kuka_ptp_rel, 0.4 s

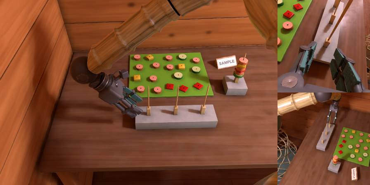R joints 112 1 50 92 119 93 4, 652 28 87, -22 -60 -77, -93 36 0, 45. Torso joints 657. Base. Camera 128 192 725, 66 -23 -72, -36 -93 -4

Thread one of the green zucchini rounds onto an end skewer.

PTP_REL {A1 0.27, A2 -0.16, A3 1.59, A4 -4.38, A5 -6.12, A6 -1.48, A7 -11.83}
GRIP(49.3)
